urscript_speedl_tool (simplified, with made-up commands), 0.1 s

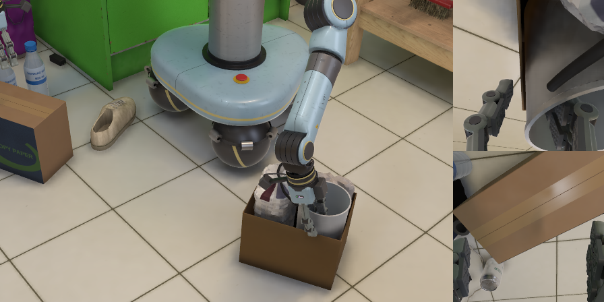R -583 909 1524, 0 100 0, 61 0 -79, 104. L 247 1046 1048, 31 95 -5, 38 -8 92, 32. Camera 1240, 2 62 78, 100 -4 0

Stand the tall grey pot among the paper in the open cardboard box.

right: speedl(in_tool([0.000, 0.000, 0.000, 0.00, 0.00, 0.00]), a=5)
right: rq_move(0)
left: speedl(in_tool([-0.005, 0.001, -0.015, 0.00, 0.00, 0.00]), a=5)
left: rq_move(175)
